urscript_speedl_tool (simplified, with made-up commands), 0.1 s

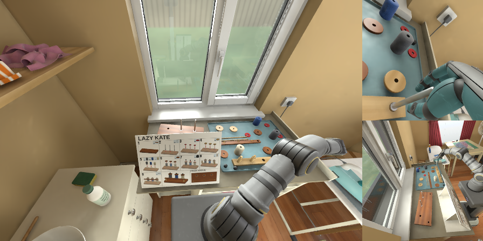R 667 608 375, 0 100 0, 56 0 83, 21, tips 12 22 105, 17 56 105, 4 56 105. Base. Camera 715, 0 69 72, 100 0 0

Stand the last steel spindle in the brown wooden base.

speedl(in_tool([0.000, 0.000, 0.000, 0.00, 0.00, 0.00]), a=5)
rq_move(198)
set_thumb([0.002, 0.037, 0.000])
set_index([0.000, -0.020, 0.000])
set_middle([0.000, -0.021, 0.000])
set_base([0.000, 0.000, 0.00])
